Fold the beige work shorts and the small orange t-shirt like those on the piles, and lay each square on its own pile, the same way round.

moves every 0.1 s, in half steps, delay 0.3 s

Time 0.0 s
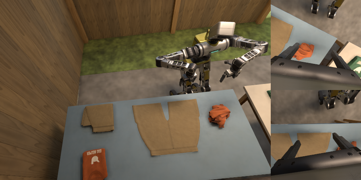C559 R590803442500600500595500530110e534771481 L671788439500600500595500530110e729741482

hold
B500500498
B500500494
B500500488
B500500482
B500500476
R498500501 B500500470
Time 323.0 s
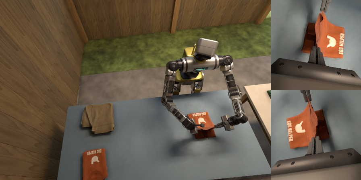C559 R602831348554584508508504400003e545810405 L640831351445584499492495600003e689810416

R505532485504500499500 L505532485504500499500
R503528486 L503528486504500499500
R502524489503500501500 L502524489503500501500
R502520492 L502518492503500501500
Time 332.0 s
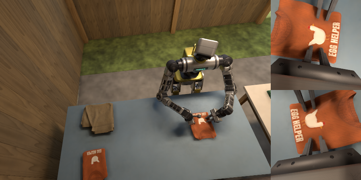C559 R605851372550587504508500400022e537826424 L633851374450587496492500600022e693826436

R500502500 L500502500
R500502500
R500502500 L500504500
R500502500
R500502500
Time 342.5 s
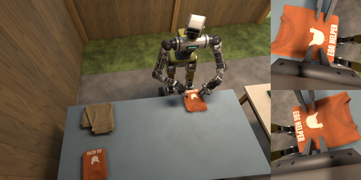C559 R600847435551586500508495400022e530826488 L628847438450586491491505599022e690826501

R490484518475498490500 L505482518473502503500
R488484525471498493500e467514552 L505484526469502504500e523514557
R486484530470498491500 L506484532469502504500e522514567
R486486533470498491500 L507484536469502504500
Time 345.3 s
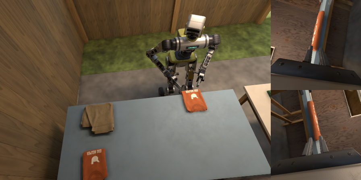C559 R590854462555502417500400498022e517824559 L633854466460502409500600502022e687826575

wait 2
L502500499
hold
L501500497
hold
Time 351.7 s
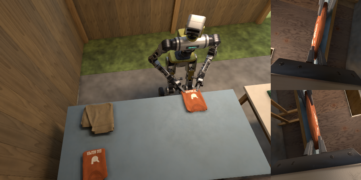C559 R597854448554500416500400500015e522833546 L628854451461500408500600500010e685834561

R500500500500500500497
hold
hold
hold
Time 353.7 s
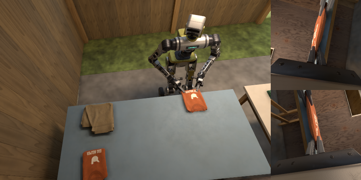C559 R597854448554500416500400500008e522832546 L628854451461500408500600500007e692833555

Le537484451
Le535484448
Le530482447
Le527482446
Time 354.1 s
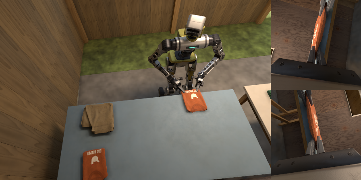C559 R597854448554500416500400500008e522833546 L628854451461500408500600500007e700830546

Le523480444
Le519480445
Le516480444
Le511480445
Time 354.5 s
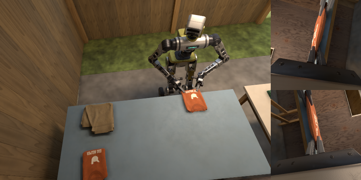C559 R597854448554500416500400500008e522832546 L628854451461500408500600500007e707827535

Le508478442
Le503476443
Le501478444
Le496478443
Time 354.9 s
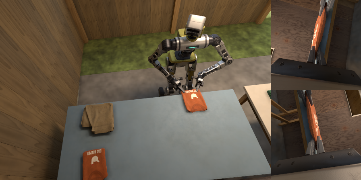C559 R597854448554500416500400500008e522833546 L628854451461500408500600500007e710822522

Le493476442
Le489474443
L500502500e484474443
R500498500 L500498500e484476451
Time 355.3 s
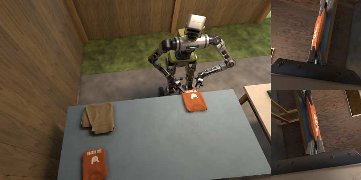C559 R597854448554500416500400500008e522833546 L628854450461500408500600500007e710817510

R500490500503500501500 L499490498503500501500e497482473
R499482498506500501500 L499482498506500501500e509484492
R501476497506498501500 L501478497506500501500
R501474497506498501500 L501474494506500501500
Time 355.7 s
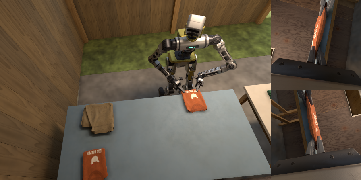C559 R597854448554500416500400500008e522832546 L628854450461500408500600500007e707811497

R499472496506500501500 L501470494507500500500
R500468493504500499500 L501468494
R502464492504500499500 L501464490504500499500
R502460489506500501500 L501462487506500501500
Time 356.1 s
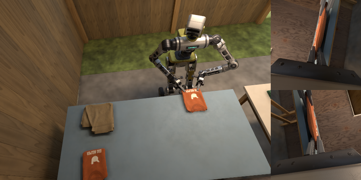C559 R597849447554505416501400495008e525832550 L628849450461504408499600505007e710808496

R503456486506500501500 L501456487506500501500
R502454484506500501500 L502452484504500499500
R500452481504500499500 L502450482504500499500
R500450478504502499500 L501450480506500501500e512466490
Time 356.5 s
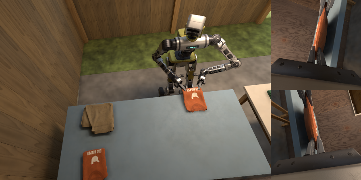C559 R597841445554507416501400492008e533833554 L628842448461507408499600508007e713803496

R502446477504502499500 L502448477506500501500e511462488
R502444474504500499500 L502446474e510462489
R503446472e528516455 L503446472e510460489
R504444469e514516445 L502444467e507456486
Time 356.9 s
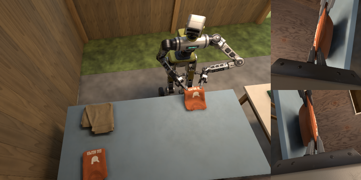C559 R597831441554511417501401488008e545836555 L628831444461511409499599512007e716796494

R504444466e510516436 L503442465e507454488
R505442463e509514430 L505444463e506456491
R505444463e508510425 L503444465
R503444465e505506425 L504442466
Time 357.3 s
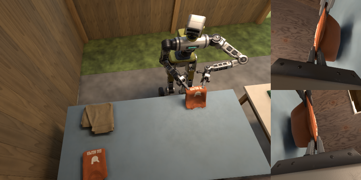C559 R598817434554512417501401486008e553839546 L629817436461512409499599513007e718787492

R502444467498500501500 L504444469
R502444470 L502446470497500499500e501448490
R503446472497500499500 L504446469e499448491
R503446472494500499500 L503446472496500501500e498456494
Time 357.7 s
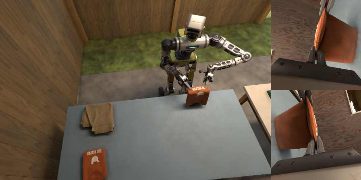C559 R599804426554512417501401486008e554841529 L630804429461512409499599513007e719778490

R504448473494500499500e508496468 L504448473496500501500e498454497
R502448477e513484446 L502448477497500499500e496452498
R500450481497500499500e515488442 L501450483496500498500e498460501
R500450486496500501500e508488447 L501452487494500499500e498466504
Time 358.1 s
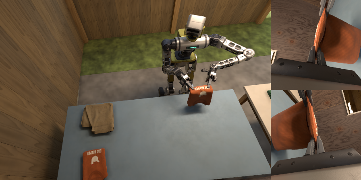C559 R599794420554510417501401488008e558840515 L630794423461510409499599511007e719767488

R503450491496500501500e497484452 L502450489e498458504
R502452492497500499500 L502452492497500499500e497456507
R500454493496500498500 L500454493497500499500e497464507
R501456494494500499500 L501456494496500501500e497476507
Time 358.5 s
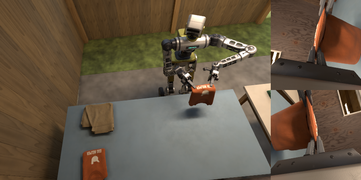C559 R600783416554508416501400492008e560837503 L630782419460507408499600508007e719758488

R499458496 L499458496e501474509
R499460496497500499500 L501460497497500499500e494464509
R501464497497500499500 L501464497497500499500e495462511
R500472500 L502472499497500499500
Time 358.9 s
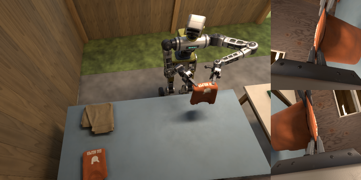C559 R600771414554505416500400495008e561833494 L631771417460505408499600505007e718750490

R500484500 L500484500
hold
hold
hold
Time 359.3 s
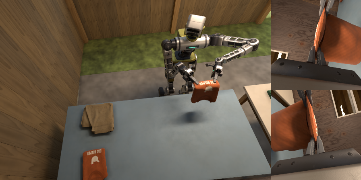C559 R600765414554503416500400496008e562829487 L631764417460503408500600504007e717743492

hold
hold
hold
hold
hold
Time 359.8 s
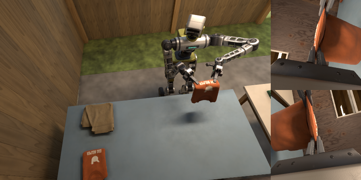C559 R600764414554503416500400496008e562829487 L631764417460503408500600503007e717743492

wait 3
B500500499
B500500495
B500500488
B500500481
B500500474
R498500501 B500500468
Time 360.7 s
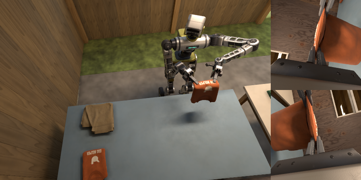C559 R599764414554503416500400496008e562829487 L630764416460503408500600503007e717743491

L497500499 B500500462
B500500456
R497500499 B500500450
B500500445
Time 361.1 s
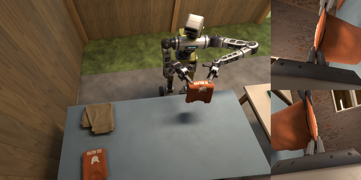C559 R589764415547503412500400496008e558829491 L620764415453503412500600503007e713743483

B500500441
B500500436
B500500432
B500500429
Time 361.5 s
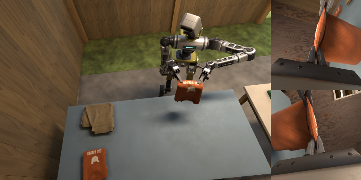C559 R566764420531503405499400496008e550829499 L597764414438503421501600503007e702743468

R498500501500502500500 L498500501 B500500426
B500500422
B500500420
B500500419
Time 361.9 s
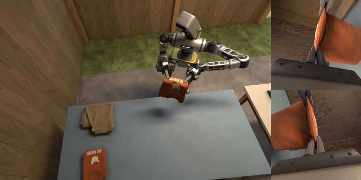C559 R541764431510503401499400496008e541829511 L570764419423503436501600503007e684743449

B500500418
B500500417
B500500418
B500500418
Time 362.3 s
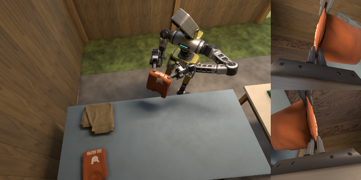C559 R515764451485503401498400497008e536829528 L540764432410503457502600503007e658743433

B500500419
B500500421
B500500424
B500500426
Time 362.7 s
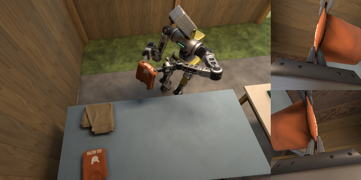C559 R494764477460503408497400498008e534829547 L513764453402503481503600502007e628743424

B500500429
B500500433
L502500499 B500500437
B500500442
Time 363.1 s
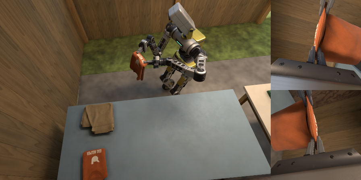C559 R482764502442503418497400498008e536829564 L496764474400503502503600501007e599743422

R501500497 B500500447
B500500452
B500500458
B500500464
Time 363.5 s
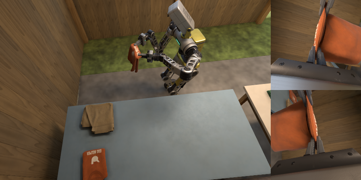C559 R476764530426503433496400499008e541829577 L484764499403503524503600501007e575743426

L501500497 B500500470
B500500476
B500500483
R501500497 B500500489
